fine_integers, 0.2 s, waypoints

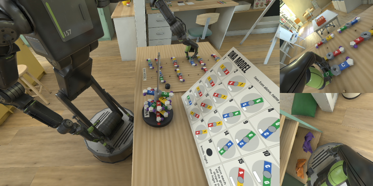R 120 -143 545, 10 87 -48, 43 -47 -77, 96, tips 15 -12 123, 21 106 124, 4 106 125, -13 107 122, -28 104 102. L 473 500 825, 6 -6 -100, -82 -57 -1, 11, tips 15 -34 124, 24 -60 126, 6 -60 125, -10 -40 65, -21 -39 58. Base. Camera 620 -331 1307, -41 57 -71, 85 52 -8
12038,-14342,54546,-20549,-4011,-3771,9600,1497,-1205,12306,2109,10566,12423,397,10634,12532,-1252,10669,12162,-2814,10437,10222,47305,50021,82453,27562,-14398,1263,1137,1501,-3378,12438,2414,-5981,12577,644,-6049,12545,-1011,-4035,6497,-2123,-3940,5848,0,0,0

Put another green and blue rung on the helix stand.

12030,-14335,54551,-20550,-4008,-3767,9600,1492,-1200,12307,2113,10562,12425,393,10631,12533,-1256,10666,12164,-2816,10434,10224,47288,50021,82471,27557,-14395,1262,0,1709,-5476,11675,2209,-4828,12173,537,-5184,12151,-1011,-4035,6200,-2043,-3938,5611,0,-15,-1
